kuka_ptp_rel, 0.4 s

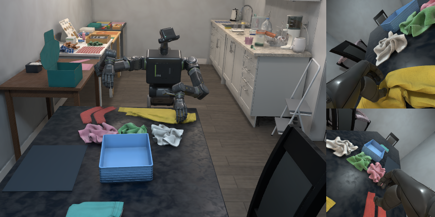R joints 100 52 -52 83 -116 82 -159, 659 -351 982, 14 1 -99, 99 4 14, 31, tips 15 24 124, 21 70 125, 4 70 125, -12 70 122, -28 72 109. L joints 76 12 -48 73 17 -75 44, 739 84 783, 21 1 -98, -98 -5 -21, 26, tips 14 -24 124, 21 -65 125, 4 -65 125, -12 -66 122, -28 -68 109. Torso joints 134. Base. Camera 2671 -64 1632, -93 2 -37, 2 100 2

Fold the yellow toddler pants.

R: GRIP(31.0)
L: PTP_REL {A1 1.00, A2 0.05, A3 0.56, A4 0.02, A5 1.38, A6 -1.07, A7 -1.27}
L: GRIP(35.8)
L: SET_thumb({thumb_x 0.4, thumb_y 2.4, thumb_z -0.4})
L: SET_index({index_x 0.0, index_y -4.4, index_z 0.0})
L: SET_middle({middle_x 0.0, middle_y -4.5, middle_z 0.0})
L: SET_ring({ring_x 0.0, ring_y -3.3, ring_z 0.0})
L: SET_little({little_x 0.9, little_y -4.2, little_z 0.0})
